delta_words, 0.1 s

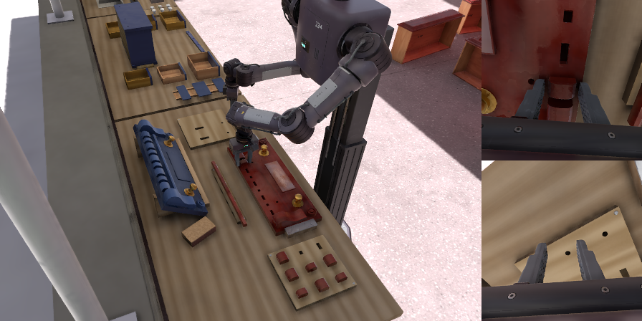R -25 1033 1476, 0 100 0, -7 0 -100, 37. L 23 1097 1176, 0 100 0, -93 0 -37, 43. Base. Camera 1137, 1 68 73, 100 -1 0

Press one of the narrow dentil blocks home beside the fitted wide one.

R right 0 L right 0 tipaway 0 open 3 B500500500
